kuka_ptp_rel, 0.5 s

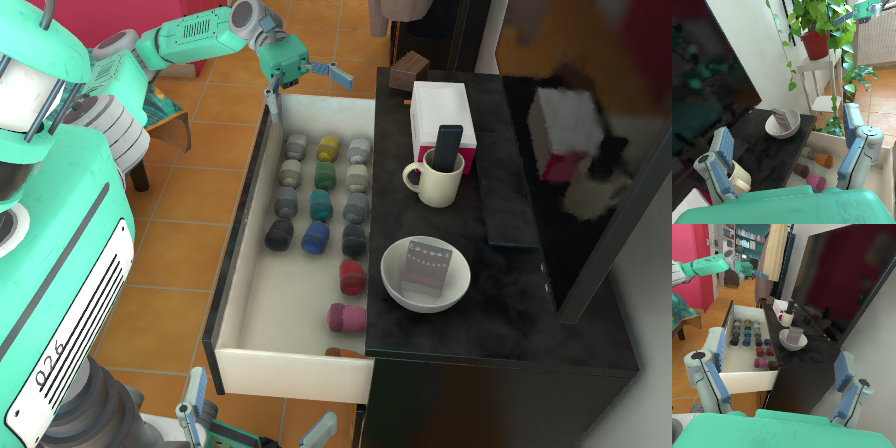R joints 144 59 41 136 53 -20 50, 377 -102 531, 18 98 -9, 98 -18 4, 116. L joints 120 120 84 133 -38 -47 129, 332 407 515, 64 -75 -16, -77 -63 -13, 116. Torso joints 173. Base. Camera 469 -334 1039, -9 67 -73, 99 16 3

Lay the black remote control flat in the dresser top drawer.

R: PTP_REL {A1 -0.08, A2 -0.07, A3 0.06, A4 -0.08, A5 0.03, A6 -0.01, A7 0.00}
L: PTP_REL {A1 0.00, A2 -0.05, A3 -0.07, A4 -0.09, A5 0.01, A6 -0.01, A7 -0.06}
SET_base({forward 0.0, left 2.3, turn_left 0.02})
